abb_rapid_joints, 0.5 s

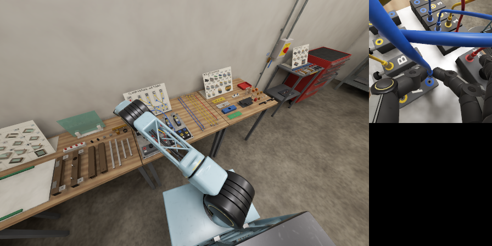R joints -34 74 -11 54 -18 86 -122, 763 255 979, -23 -66 -72, -93 37 -4, 6, tips 0 -16 174, 30 95 176, 0 13 177, -30 96 176. Torso joints 687. Base. Head -17 49. Camera 15 181 1836, 63 -20 -75, -30 -96 0
MoveAbsJ [-34.5,73.9,-10.8,54.4,-17.8,86.3,-122.4], vmax, fine, tool0;
g_MoveTo 5.8;
Set_thumb [0.0,-16.3,174.5];
Set_index [30.3,94.6,176.2];
Set_middle [0.0,12.8,176.8];
Set_ring [-30.3,95.9,175.9];
Set_torso [687.2];
Set_base [0.0,0.0,0.0];
Set_head [-17.2,48.7];

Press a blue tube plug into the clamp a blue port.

MoveAbsJ [-34.2,75.1,-10.4,53.1,-17.5,85.8,-122.2], vmax, fine, tool0;
g_MoveTo 0.0;
Set_thumb [0.0,4.8,164.5];
Set_middle [0.0,-18.4,160.6];
Set_ring [-30.3,94.0,176.0];
Set_base [0.1,0.0,0.0];
Set_head [-17.1,48.7];
